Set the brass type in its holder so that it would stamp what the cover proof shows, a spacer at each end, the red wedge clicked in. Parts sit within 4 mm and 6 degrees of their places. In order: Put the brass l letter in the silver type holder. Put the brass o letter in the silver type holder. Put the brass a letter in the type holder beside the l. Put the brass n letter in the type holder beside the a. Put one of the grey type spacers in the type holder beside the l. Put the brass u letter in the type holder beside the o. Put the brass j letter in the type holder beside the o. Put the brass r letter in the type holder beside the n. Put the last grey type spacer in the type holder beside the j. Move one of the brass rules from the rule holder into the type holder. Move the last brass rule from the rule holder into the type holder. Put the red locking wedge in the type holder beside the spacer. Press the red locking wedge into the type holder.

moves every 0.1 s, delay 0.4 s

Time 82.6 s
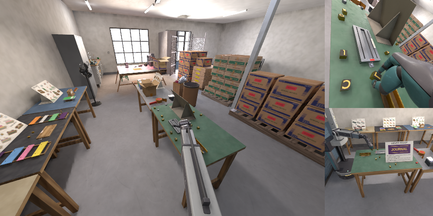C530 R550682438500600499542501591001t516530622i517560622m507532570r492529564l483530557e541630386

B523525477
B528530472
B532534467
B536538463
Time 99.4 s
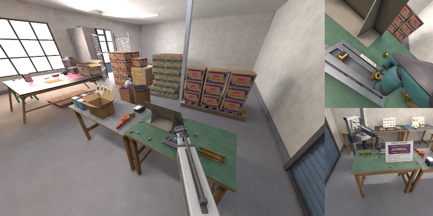C530 R540684414494600492553510584005t515529622i516564622m507533570r492529564l483531556e532630368

R500505501
R500505501
R501505501
R501504501
R501503502t503516495
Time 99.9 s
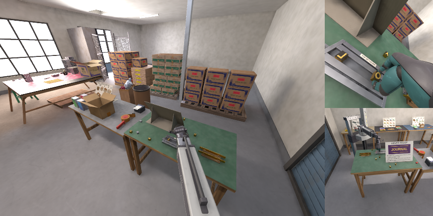C530 R541686415494600492554510584005t515529622i516564622m507533570r492529564l483531556e532631369

R500503501503500499500
R500505500505500497500
R500500501498500501500
R501499502496500502500
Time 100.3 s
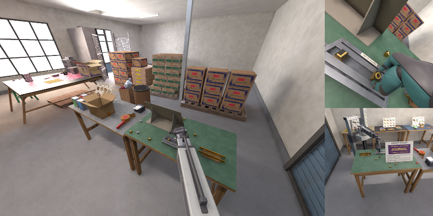C530 R541688415494600492554510584005t515528622i516563622m507533570r492529564l483531556e532633369

hold
hold
R500501501
hold
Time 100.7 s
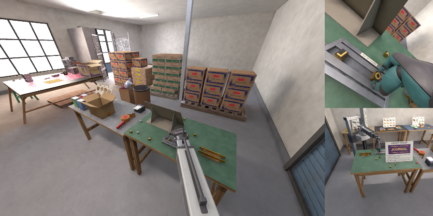C530 R541688415495600494554508584005t516528622i516563622m507533570r492529564l483531556e532633368

R500499501
R499493500
R499488500499500501500
R499492500
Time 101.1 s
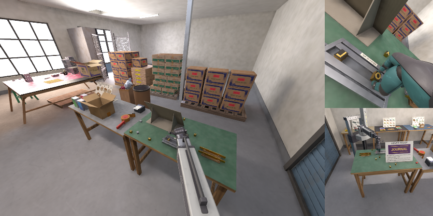C530 R541688415495600493554509584005t516528622i516563622m507533570r492529564l483531556e532633369

hold
hold
hold
R501500500
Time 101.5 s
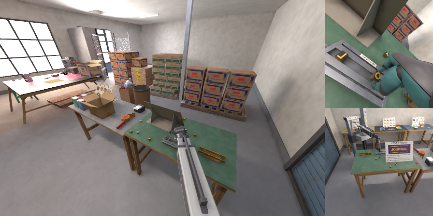C530 R541685415494600492554510584005t516528622i516563622m507533570r492529564l483531556e532631369

R503500500500499500500
R503501500500498500500
R501503500
R500504500
R500505501
